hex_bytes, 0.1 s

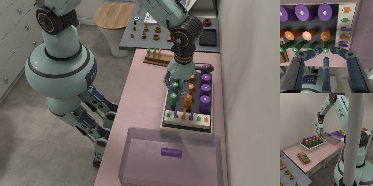R 102 654 612, -3 100 6, -67 2 -74, 26, tips 0 -21 147, 18 11 147, -19 11 147. Base. Camera 814, -5 74 67, 100 7 0

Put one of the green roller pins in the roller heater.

6FB76683F7F781681DD08800800800800800800800800800800800800
